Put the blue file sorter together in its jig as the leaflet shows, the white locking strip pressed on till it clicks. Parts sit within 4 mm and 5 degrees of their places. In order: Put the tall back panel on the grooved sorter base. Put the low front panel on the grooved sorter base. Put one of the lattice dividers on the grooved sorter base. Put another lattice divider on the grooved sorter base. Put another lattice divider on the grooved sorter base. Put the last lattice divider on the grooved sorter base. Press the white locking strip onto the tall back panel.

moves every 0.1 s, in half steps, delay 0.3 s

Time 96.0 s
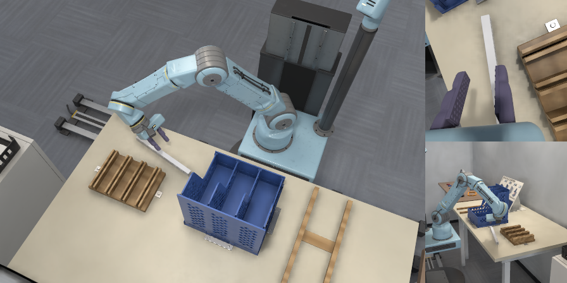C559 R453790412554574460440499420034e497714439

R500508500
R500500500
hold
R500500500
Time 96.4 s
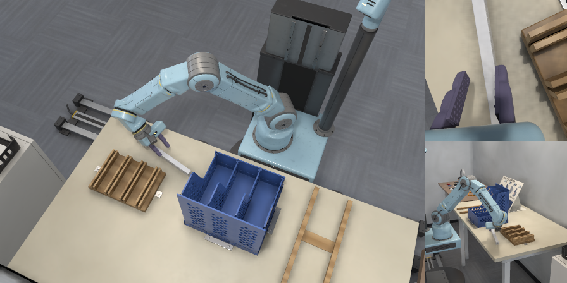C559 R452801413553574459440500420034e492719438

R501510501499500501500
R503520503
R503524503
R501524501
R501526501
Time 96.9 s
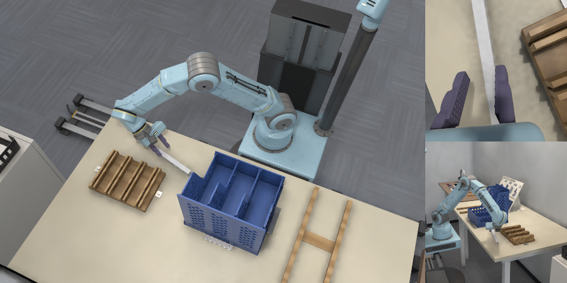C559 R452802413553574459440499420034e492719438

R501524501
R501518501
R499512501
R499506501
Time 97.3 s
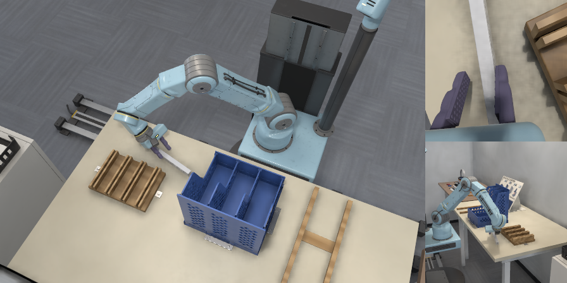C559 R452808414553574459440499420034e490721438

R500502500
hold
hold
R500500500500502500466
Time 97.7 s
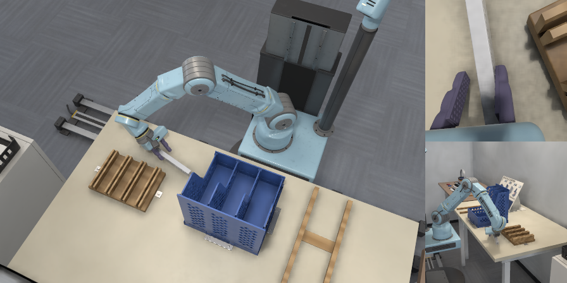C559 R452811414553574459440499420034e489722438

hold
R500500500500500500500
hold
hold
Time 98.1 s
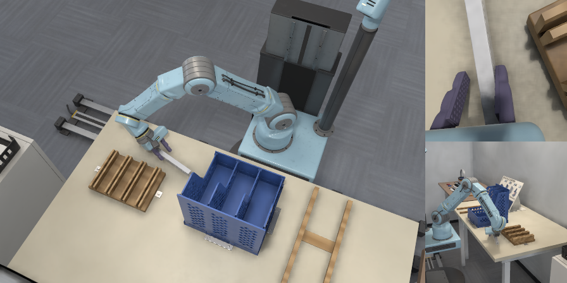C559 R452811414552574459439499421032e489722438

hold
hold
hold
R500498500
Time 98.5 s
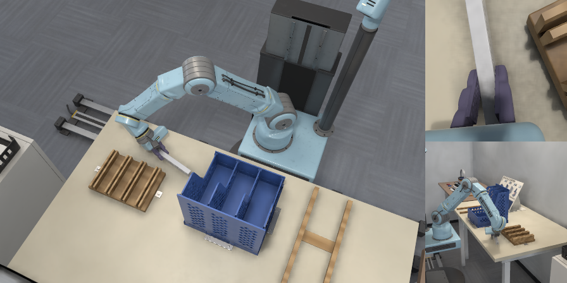C559 R452811414552574459439499421017e489722438

R500484500
R500462500
R504436496
R510416490500498500500
R523406478
